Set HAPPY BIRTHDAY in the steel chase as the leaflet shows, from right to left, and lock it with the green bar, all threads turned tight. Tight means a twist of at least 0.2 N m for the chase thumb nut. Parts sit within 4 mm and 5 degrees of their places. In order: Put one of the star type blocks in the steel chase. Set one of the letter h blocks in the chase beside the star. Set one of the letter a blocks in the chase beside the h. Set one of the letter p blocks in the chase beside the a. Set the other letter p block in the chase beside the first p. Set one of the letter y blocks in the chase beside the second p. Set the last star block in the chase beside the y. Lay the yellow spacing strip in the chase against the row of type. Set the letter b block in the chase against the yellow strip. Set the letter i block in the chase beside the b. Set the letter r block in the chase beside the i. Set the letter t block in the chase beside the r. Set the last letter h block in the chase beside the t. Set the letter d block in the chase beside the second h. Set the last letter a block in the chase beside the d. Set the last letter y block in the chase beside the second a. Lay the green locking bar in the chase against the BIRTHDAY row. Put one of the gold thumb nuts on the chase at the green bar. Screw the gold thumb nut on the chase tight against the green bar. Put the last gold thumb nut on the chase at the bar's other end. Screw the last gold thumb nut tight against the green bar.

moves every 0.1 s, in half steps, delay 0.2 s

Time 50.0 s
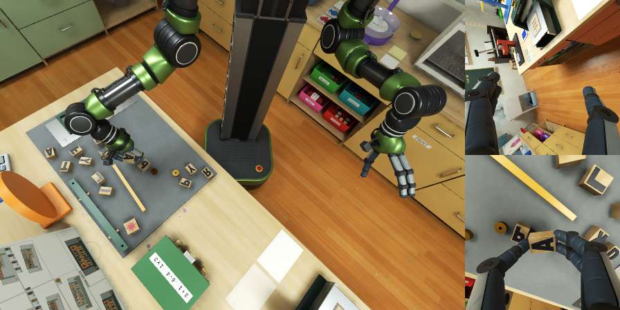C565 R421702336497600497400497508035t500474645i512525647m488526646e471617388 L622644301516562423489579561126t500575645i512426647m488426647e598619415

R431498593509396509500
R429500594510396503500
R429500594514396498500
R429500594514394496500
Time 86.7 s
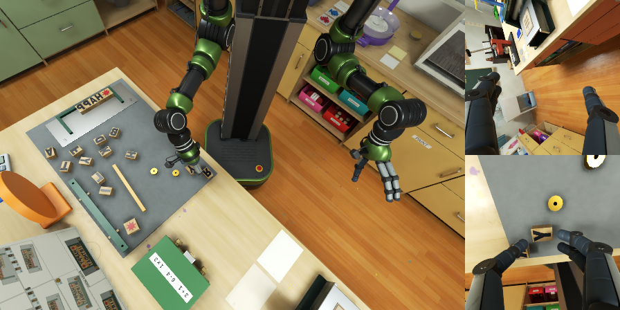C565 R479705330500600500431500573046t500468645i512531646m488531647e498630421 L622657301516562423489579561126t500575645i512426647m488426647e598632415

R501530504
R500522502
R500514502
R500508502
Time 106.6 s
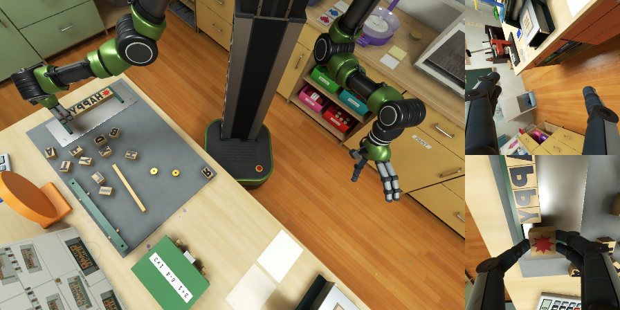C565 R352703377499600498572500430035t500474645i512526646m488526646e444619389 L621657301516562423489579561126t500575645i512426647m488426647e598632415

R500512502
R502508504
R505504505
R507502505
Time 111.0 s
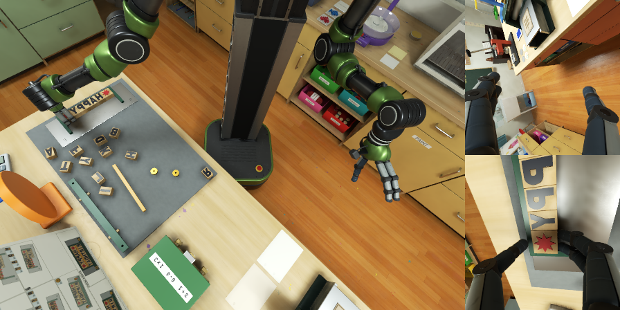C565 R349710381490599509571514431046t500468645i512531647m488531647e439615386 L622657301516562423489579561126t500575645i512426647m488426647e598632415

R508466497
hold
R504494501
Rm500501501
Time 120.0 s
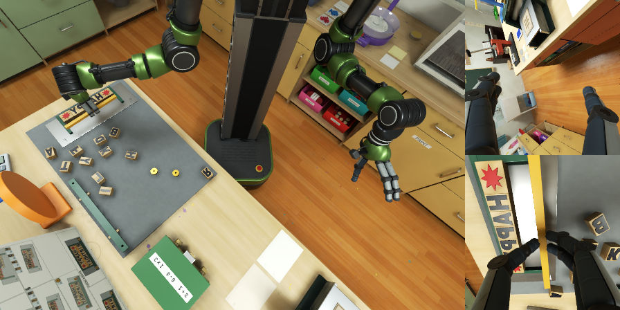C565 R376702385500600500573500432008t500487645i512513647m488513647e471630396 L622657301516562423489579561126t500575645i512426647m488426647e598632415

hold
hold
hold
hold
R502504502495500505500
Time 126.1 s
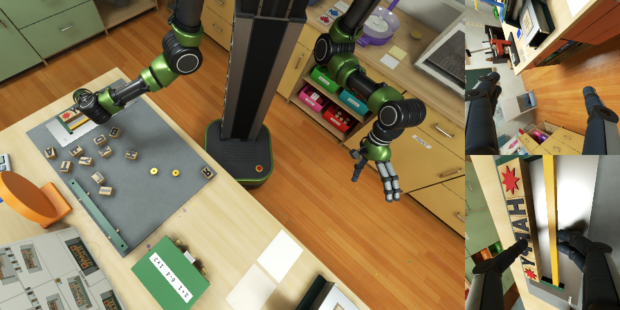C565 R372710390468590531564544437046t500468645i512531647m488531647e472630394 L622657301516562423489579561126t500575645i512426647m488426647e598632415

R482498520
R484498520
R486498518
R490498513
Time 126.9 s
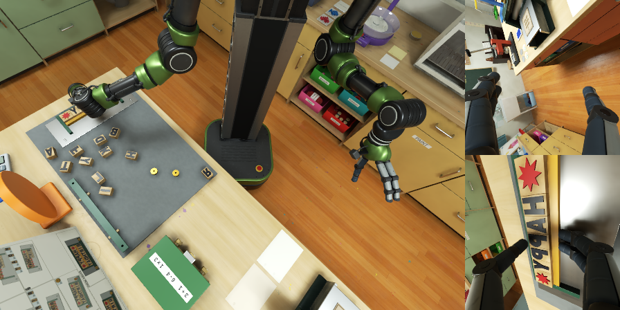C565 R367710395468590531564544437048t500468645i512533647m488533647e469629394 L622657301516562423489579561126t500575645i512426647m488426647e598632415

R497500504m500496499
Ri500495499m500495499
Rm500494500
R502498500i500494500
R507498495m500493500
R511490493i500493500
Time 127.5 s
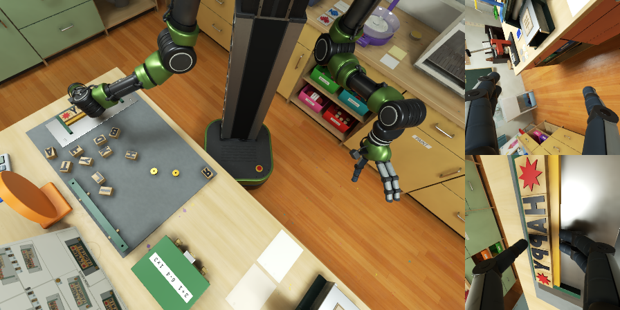C565 R367710395468590530564544437049t500468645i512534646m488534647e469629394 L622657301516562423489579561126t500575645i512426647m488426647e598632415

R511478491
R509466493
R507462495i500500499m500500499
R513464492498508498500i500503500m500503500
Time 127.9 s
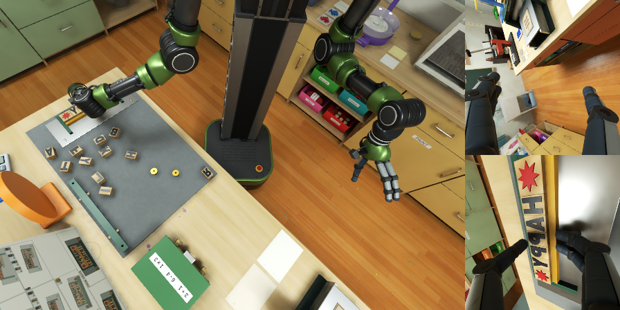C565 R368708394468590531564544437044t500468645i512528647m488528647e470630394 L621657301516562423489579561126t500575645i512426647m488426647e598632415

R522470483496520499500i500504500
R536480467491536493500
R549486454484548488500
R559492444471556481500m500501500
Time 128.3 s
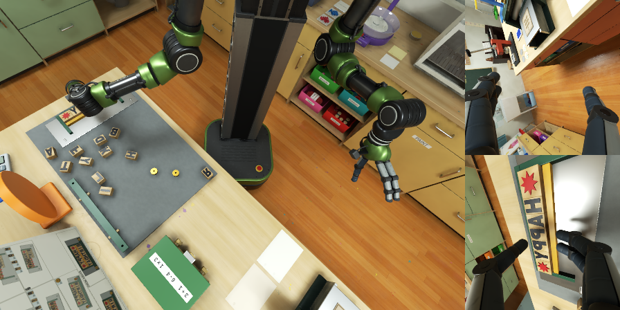C565 R370702392470590531562543434044t500468645i512529646m488529646e473630395 L622657301516562423489579561126t500575645i512426647m488426647e598632415

R567496441463562480500
R571496441457564481500
R571496441456566483500
R573498440460566489500
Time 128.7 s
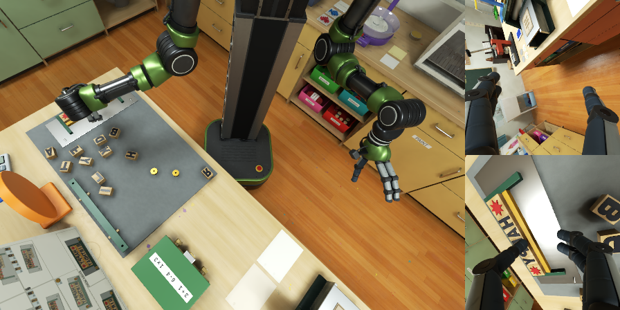C565 R381701382489597523537525411046t500468645i512531646m488531646e469629391 L622657301516562423489579561126t500575645i512426647m488426647e598632415

R571500441467564494500
R562504448479556497500
R549508459490544497500
R529506476496528499500
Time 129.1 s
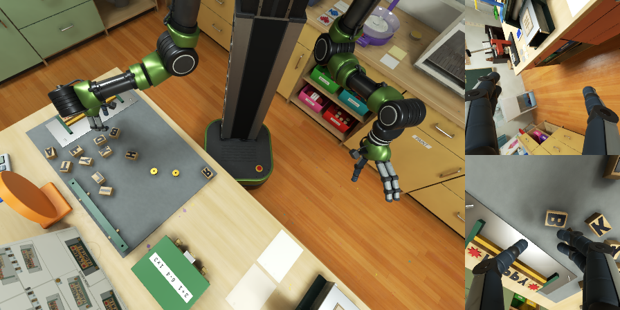C565 R394701371498600503501503400046t500468645i512531646m488531646e470629391 L622657301516562423489579561126t500575645i512426647m488426647e598632415

hold
R504500499
hold
hold
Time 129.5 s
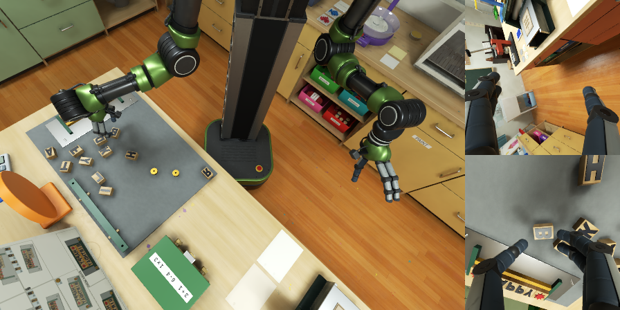C565 R399702367499600500485500401046t500468645i512531646m488531646e470629391 L622657301516562423489579561126t500575645i512426647m488426647e598632415

R502510502
R502522500
R502532500500500498500
R500536502
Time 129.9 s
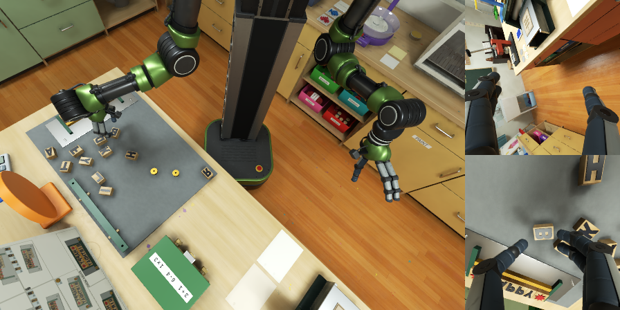C565 R399703367499600500485500401046t500468645i512531646m488531646e470629391 L622657301516562423489579561126t500575645i512426647m488426647e598632415

R502534504
R502528504
R502520502
R500514500
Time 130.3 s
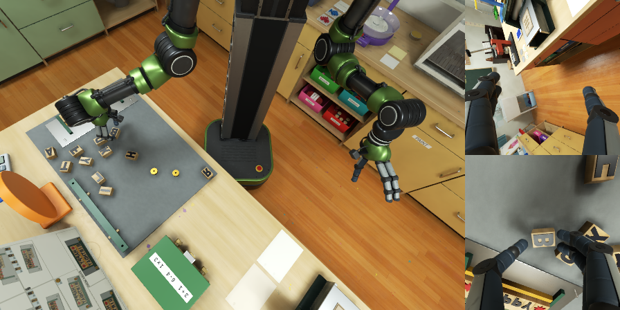C565 R399709367500600500485500401046t500468645i512531646m488531646e468629390 L622657301516562423489579561126t500575645i512426647m488426647e598632415

hold
hold
hold
hold
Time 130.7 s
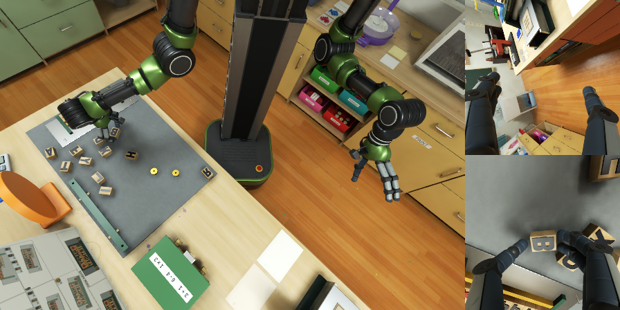C565 R399712366500600500485500401046t500468645i512531646m488531646e467628389 L622657301516562423489579561126t500575645i512426647m488426647e598632415

Rt500505500i500496500m500495500
hold
Rt500505500i500496500
Rt500505500i500496500m500495500
Rt500500499i500496500m500500501
Rt500504499i500498500m500498500
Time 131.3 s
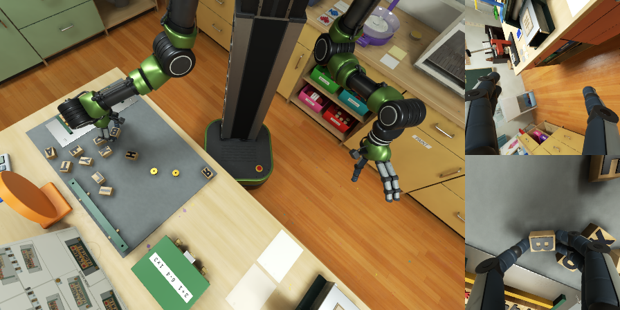C565 R399712366500600500485500401038t500472646i512527646m488527647e467629389 L622657301516562423489579561126t500575645i512426647m488426647e598632415

Rt500508498i500495499m500494498
Rt500512497i500493498m500491497
R502494504
R502486502t500511497i500491498m500491498
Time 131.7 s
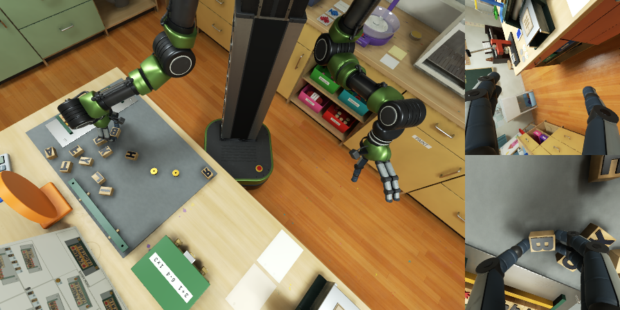C565 R399712366500600500485500401036t500473645i512527647m488526647e467629389 L622657301516562423489579561126t500575645i512426647m488426647e598632415

R502472502
R500460502
R499456508500496500500
R499456522500486500500
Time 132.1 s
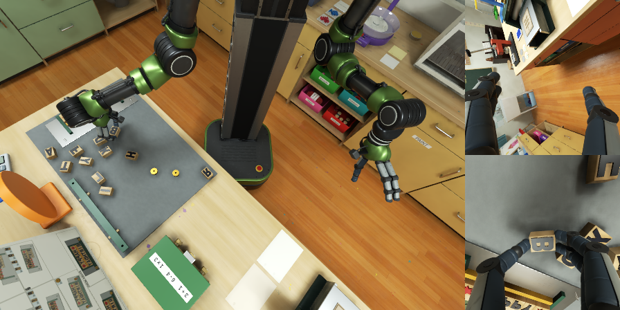C565 R399709366500600500485500401035t500474645i512526646m488526646e468629389 L622657301516562423489579561126t500575645i512426647m488426647e598632415

R497466543500470500500
R494476567500450500500
R491486590500432502500
R490494608500418502500
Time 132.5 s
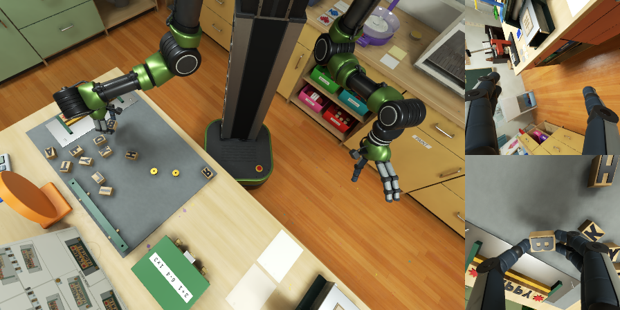C565 R398702371500600500495500400035t500474645i512526646m488526646e472630392 L622657301516562423489579561126t500575645i512426647m488426647e598632415

R490498614500412502500
R490498612500414502500
R490500598502424504500
R492500580502440504500
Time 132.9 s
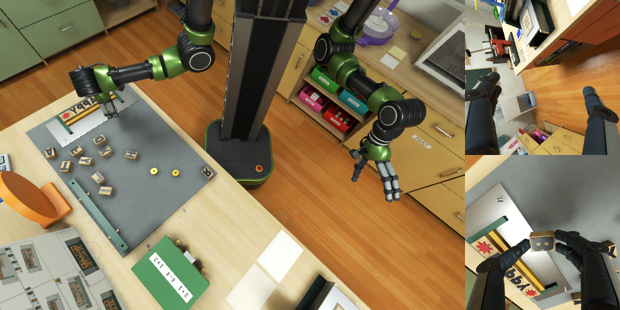C565 R396702386501600499536499407035t500474645i512526646m488526646e482632399 L622657301516562423489579561126t500575645i512426647m488426647e598632415

R495502553502458504500
R498500529
hold
hold
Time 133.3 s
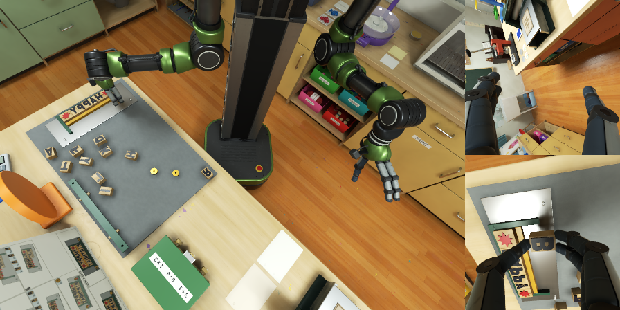C565 R395702401500600500570500429035t500474645i512526646m488526646e491632402 L622657301516562423489579561126t500575645i512426647m488426647e598632415

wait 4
R500500500
hold
hold
R500500502
hold
hold
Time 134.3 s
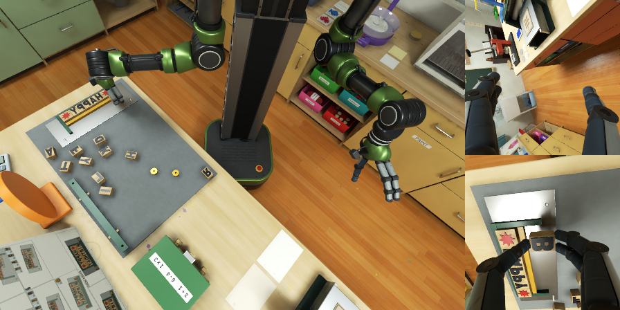C565 R395702402499600500571501430035t500474645i512526646m488526646e492632402 L622657301516562423489579561126t500575645i512426647m488426647e598632415

R502508502500498498500
R502516500501498496500
R502526500501498496500
R500528500
R500528502
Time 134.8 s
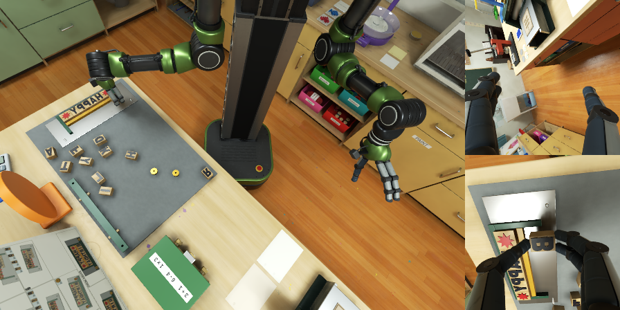C565 R395704402501600501572500430035t500474645i512526646m488526646e491632402 L622657301516562423489579561126t500575645i512426647m488426647e598632415

R500524502
R502518502
R502514502
R502510502
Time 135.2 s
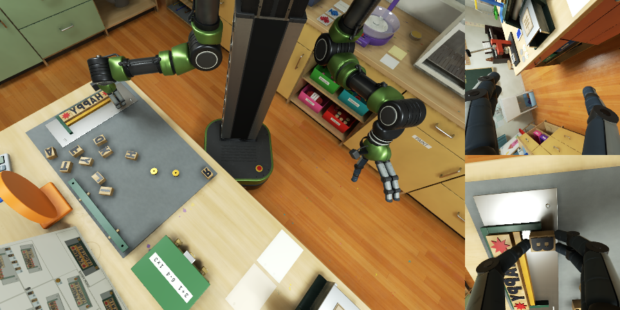C565 R395708402501600501572500431035t500474645i512526646m488526646e489632402 L622657301516562423489579561126t500575645i512426647m488426647e598632415

R502510504
R503506506
R505504505
hold
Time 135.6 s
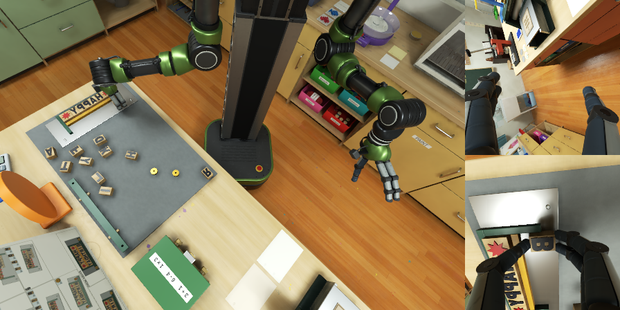C565 R395711402501600501572500431035t500474645i512526646m488526646e489632402 L622657301516562423489579561126t500575645i512426647m488426647e598632415

hold
Rt500508498i500493498m500493498
Rt500503500i500498500m500498500
Rt500499500i500501500m500501500
Rt500498500i500502500m500502500
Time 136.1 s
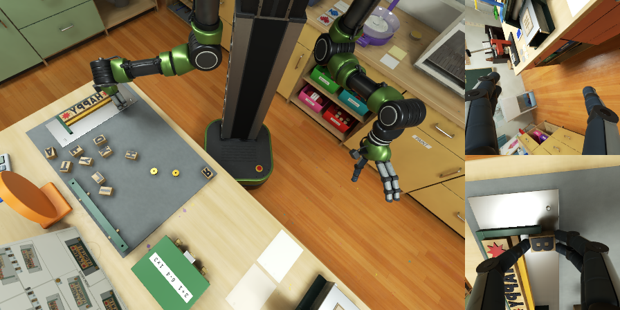C565 R395711402501600501572500431035t500474645i512526646m488526647e489632402 L622657301516562423489579561126t500575645i512426647m488426647e598632415

Rt500497500i500503500m500503500
Rt500497500i500503500m500503500
Rm500503500
Rt500498500
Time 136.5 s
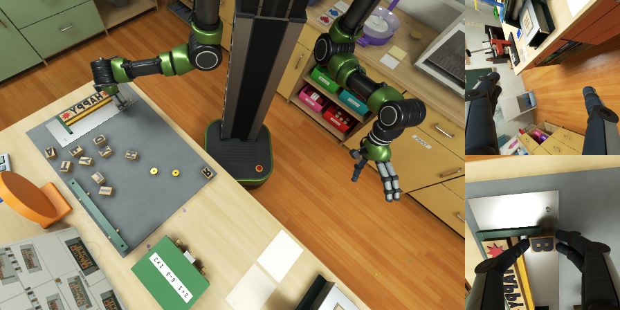C565 R395711402501600501572500431042t500470645i512529647m488529647e489632402 L622657301516562423489579561126t500575645i512426647m488426647e598632415

R500500502502500502500i500501500
R502498500509500509500
R504496499517500520500
R502492500522502529500
R500490502524502531500
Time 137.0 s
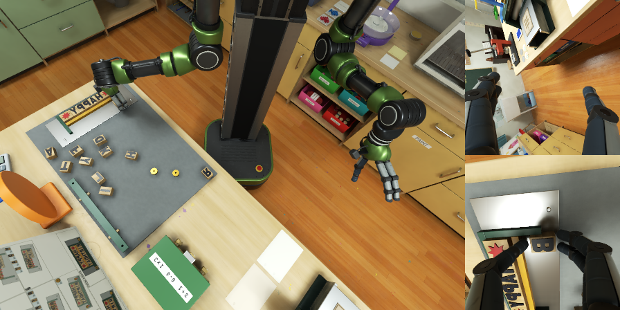C565 R395711402499600504572504431045t500469645i512530647m488531647e490632402 L622657301516562423489579561126t500575645i512426647m488426647e598632415

R495492507521500526500
R487494512516500518500
R484498516509500511500
R484500518
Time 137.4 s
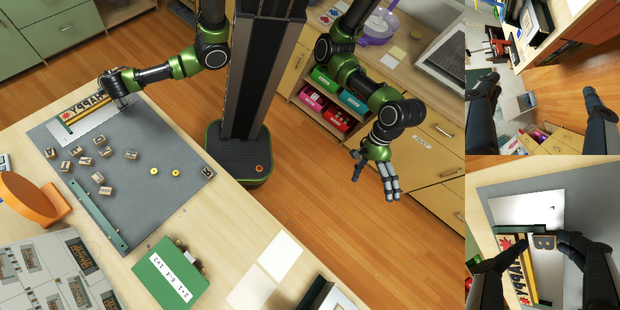C565 R395710403482597517569525432045t500469645i512531647m488531647e495632403 L622657301516562423489579561126t500575645i512426647m488426647e598632415

R486500516
R490498513
hold
hold
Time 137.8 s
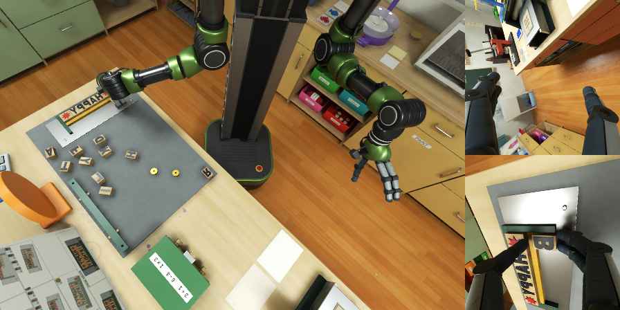C565 R392710405479596520568529433045t500469645i512531647m488531647e494632403 L622657301516562423489579561126t500575645i512426647m488426647e598632415

hold
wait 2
R498500502
Rm500499500
hold
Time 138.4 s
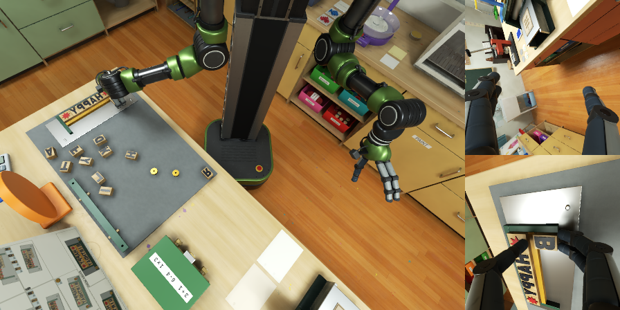C565 R391709406479596520568529433046t500469645i512532647m488532647e494632403 L622657301516562423489579561126t500575645i512426647m488426647e598632415

Ri500498500
Rm500498499
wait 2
R504496498i500497500m500498500
R509490495
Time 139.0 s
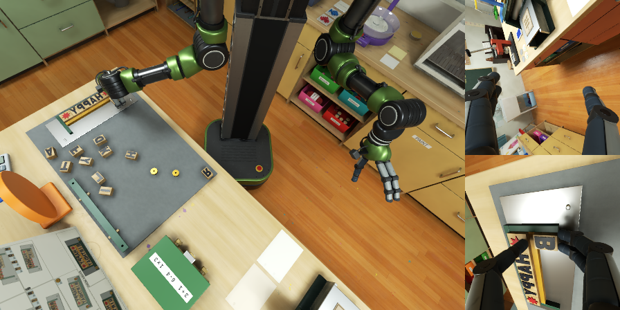C565 R391709406479596520568529433046t500469645i512532647m488532646e494632403 L622657301516562423489579561126t500575645i512426647m488426647e598632415

R511478493m500498500
R509466493i500500499m500500501
R508464481500496498500i500501500m500501500
R507470461498492496500m500501500
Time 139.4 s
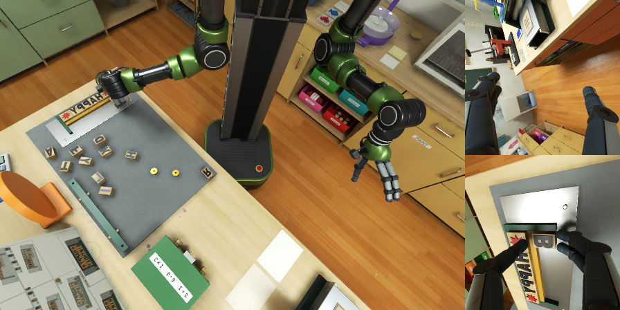C565 R392708405479596520568529433044t500469645i512530647m488530646e495632403 L622657301516562423489579561126t500575645i512426647m488426647e598632415

R507480431491484489500
R508486404484480482500
R511492378478474473500
R513496361476470467500
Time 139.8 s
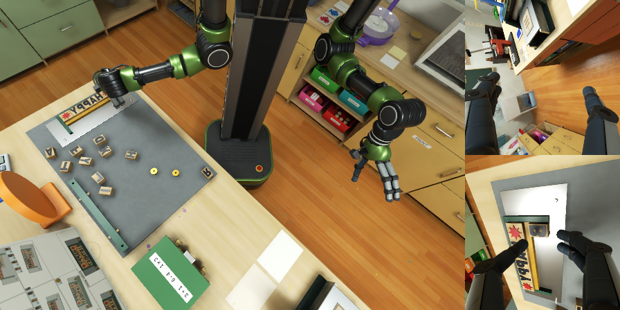C565 R393703399480596518571527435045t500469645i512530647m488531647e496632404 L622657301516562423489579561126t500575645i512426647m488426647e598632415

R513498351478468471500
R515498349485468478500
R517498349491468489500
R517498347495468495500
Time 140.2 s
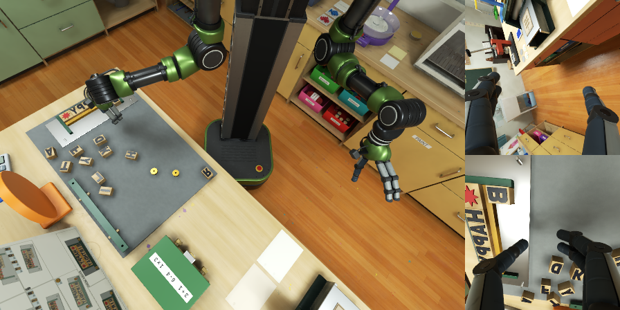C565 R395702379493600505583509444045t500468645i512531647m488531647e490632402 L622657301516562423489579561126t500575645i512426647m488426647e598632415

R519498346498468498500
R517498347498470498500
R517498349498470500500
R517498349498468500500
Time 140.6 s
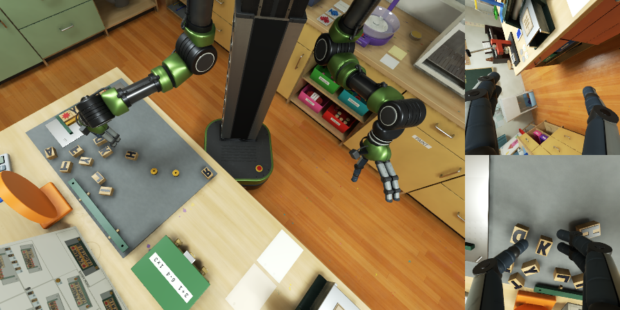C565 R399702349500600500593501463045t500468645i512531647m488531647e482632395 L622657301516562423489579561126t500575645i512426647m488426647e598632415

R518498355498470500500
R515498367498472498500
R514498391498478498500
R510500416498482500500
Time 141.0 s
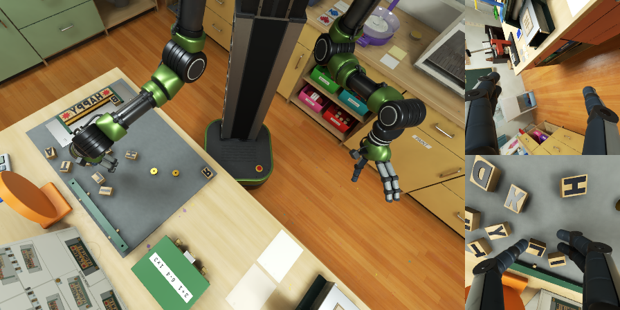C565 R402702323499600500598501481045t500468645i512531647m488531647e474629384 L622657301516562423489579561126t500575645i512426647m488426647e598632415

R508500451
R503498477498494500500
hold
hold
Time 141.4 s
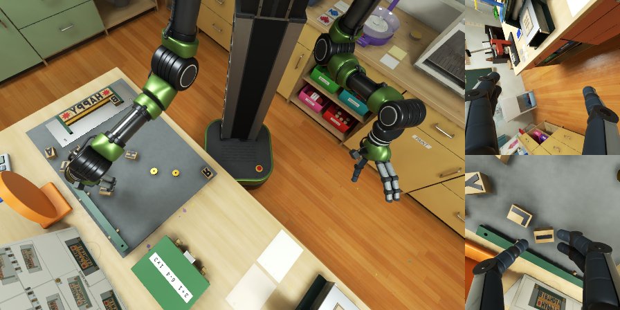C565 R403702307500600500600500492045t500468645i512531647m488531647e470626373 L622657301516562423489579561126t500575645i512426647m488426647e598632415

hold
R502512504
R502524502
R502534502
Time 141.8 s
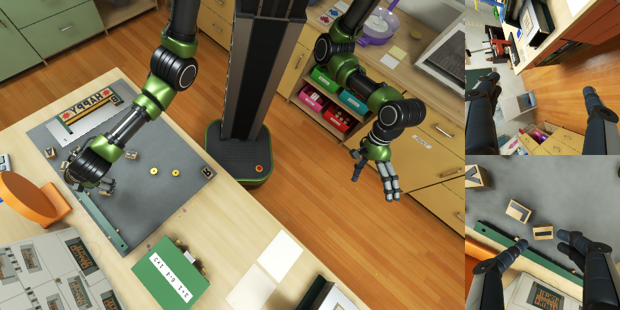C565 R404702305500600500600500493045t500468645i512531647m488531647e470625373 L622657301516562423489579561126t500575645i512426647m488426647e598632415

R502536500
R502534502
R500528502
R500522502
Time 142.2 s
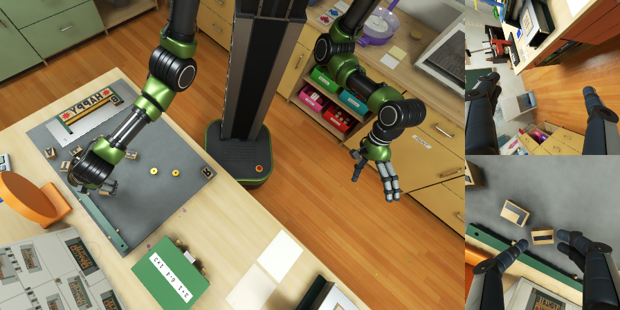C565 R404707305500600500600500493045t500468645i512531647m488531647e469625372 L622657301516562423489579561126t500575645i512426647m488426647e598632415

R500516502
hold
hold
hold
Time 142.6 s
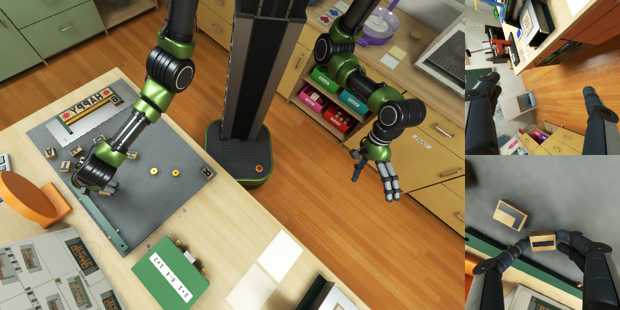C565 R404712305500600500600500493045t500468645i512531647m488531647e468624370 L622657301516562423489579561126t500575645i512426647m488426647e598632415

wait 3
R502498502
hold
hold
Rt500505500i500495500m500495500
hold
Rt500505500i500495500m500495500
Rt500501500i500495500m500495500
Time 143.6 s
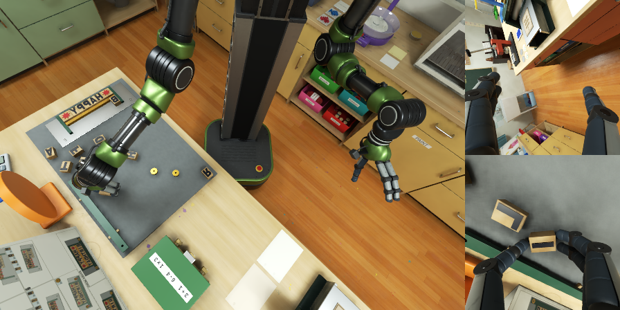C565 R404712305500600500600500493041t500471645i512529647m488529647e468624370 L622657301516562423489579561126t500575645i512426647m488426647e598632415

Rt500502499i500498499m500498499
Rt500507499i500495499m500496499
Rt500511497i500493498m500494498
Rt500512497i500492498m500493498
R502492502i500491498m500491498
R502482502
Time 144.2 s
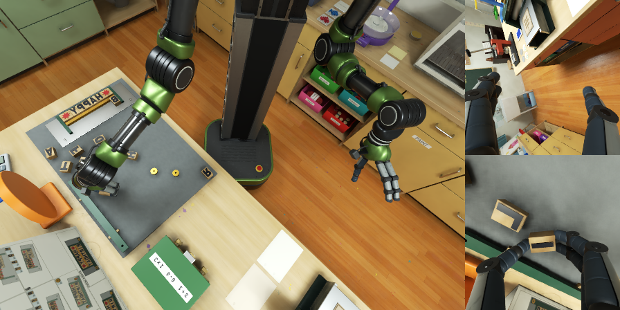C565 R404712305500600500600500493035t500474645i512526647m488526646e468624370 L622657301516562423489579561126t500575645i512426647m488426647e598632415

R502470502
R502460502
R501456510500502500500
R497458523500506500500
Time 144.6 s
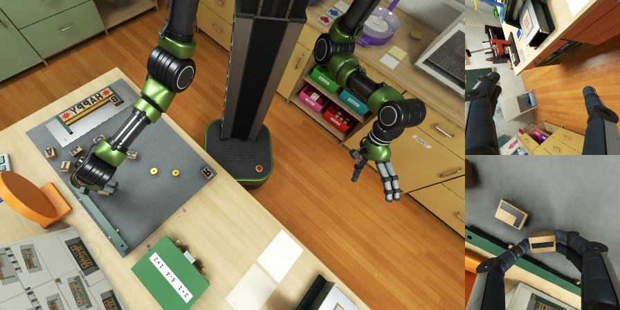C565 R404709305500600499600500493035t500474645i512526647m488526646e468624371 L622657301516562423489579561126t500575645i512426647m488426647e598632415

R494466549500512500500
R490476580500518500500
R485486607500522500500
R482492627502526500500
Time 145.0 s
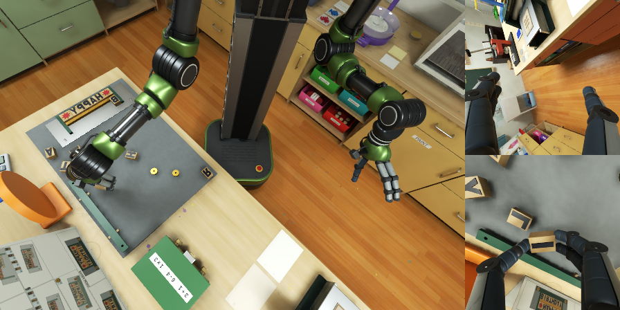C565 R403703310500600499599500489035t500474645i512526647m488526646e471626375 L622657301516562423489579561126t500575645i512426647m488426647e598632415

R481496637502530500500
R482498641502532500500
R482500643500532500500
R480500644500532500500
